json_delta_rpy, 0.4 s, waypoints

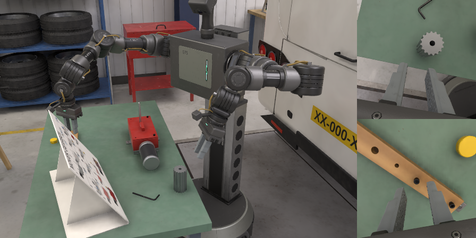R 681 -242 909, 0 0 -100, 35 -94 0, 30. L 523 394 1006, 36 -21 -91, -50 -87 0, 27. Base. Camera 1262 1070 1633, -62 -65 -45, -72 69 -1

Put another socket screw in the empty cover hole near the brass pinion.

{"right": {"position": {"x": 1.1, "y": 0.2, "z": -33.9}}, "left": {"position": {"x": 0.1, "y": -0.2, "z": -0.2}}}
